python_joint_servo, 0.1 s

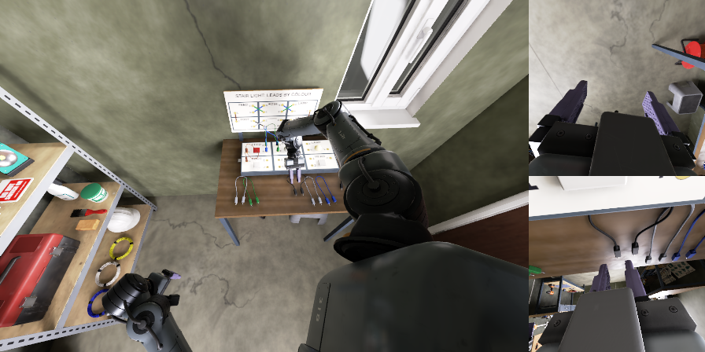R joints 50 71 -101 54 -71 41 125, 212 -580 868, -30 50 -81, -86 -51 0, 28. L joints 18 -5 -25 90 10 -108 15, 492 63 951, 0 0 -100, 0 -100 0, 94. Torso joints 549. Base. Head -69 57. Camera 185 -65 1669, 20 -50 -84, -93 -36 0
right.servo_j([0.879, 1.240, -1.766, 0.935, -1.246, 0.715, 2.190])
right.gripper.move(0.028)
left.servo_j([0.308, -0.083, -0.438, 1.565, 0.183, -1.884, 0.268])
left.gripper.move(0.094)
torso.move(0.549)
base.move(0.000, 0.000, 0.000)
head.move(-1.200, 0.999)

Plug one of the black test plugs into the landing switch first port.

right.servo_j([0.871, 1.205, -1.782, 0.876, -1.257, 0.745, 2.170])
left.servo_j([0.308, -0.084, -0.437, 1.565, 0.183, -1.883, 0.267])
head.move(-1.199, 0.999)
